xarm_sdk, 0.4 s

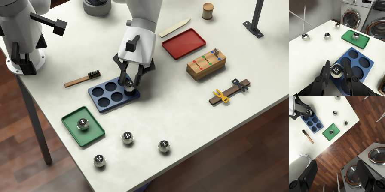R 331 -399 313, 22 5 -97, 69 -71 12, 89. L 372 -144 65, 47 -71 -53, -83 -55 0, 33. Camera 1096 -679 1197, -46 37 -81, 63 77 0
right.set_servo_cartesian([331.2, -398.9, 312.9, 172.8, -11.0, 45.6])
right.set_gripper_position(850)
left.set_servo_cartesian([372.2, -143.8, 65.3, -179.6, -58.0, -56.8])
left.set_gripper_position(317)

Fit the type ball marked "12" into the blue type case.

right.set_servo_cartesian([331.2, -399.0, 313.0, 172.8, -11.0, 45.6])
left.set_servo_cartesian([372.5, -143.4, 60.8, -179.7, -58.0, -56.9])
left.set_gripper_position(225)
